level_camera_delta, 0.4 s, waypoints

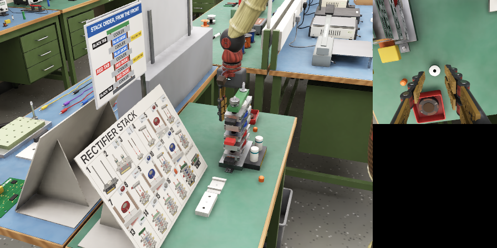R 143 640 1241, 0 100 0, -88 0 47, 43. Camera 703, -1 48 88, 100 2 0

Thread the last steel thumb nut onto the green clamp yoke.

R500534499
